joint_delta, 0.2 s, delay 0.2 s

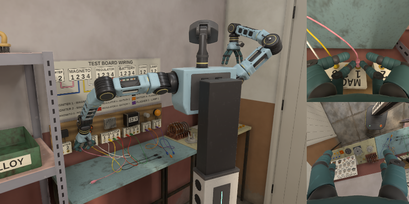R joints 32 140 -4 106 143 -108 -82, 265 -392 625, 0 0 -100, 0 100 0, 112, tips 19 -66 131, 19 66 131, -19 66 131, -19 -66 131. L joints 54 93 -97 83 98 -27 -87, 366 617 123, 34 9 -94, -29 96 -1, 29, tips 19 23 109, 19 -23 109, -19 -11 133, -19 11 133. Torso joints 852. Base. Camera -946 686 692, 90 -37 -22, -38 -93 -1

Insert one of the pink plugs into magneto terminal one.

R499500501500500500500500 L501490502487504497496501t500501500i500499500m500517492r500482492 B500500500
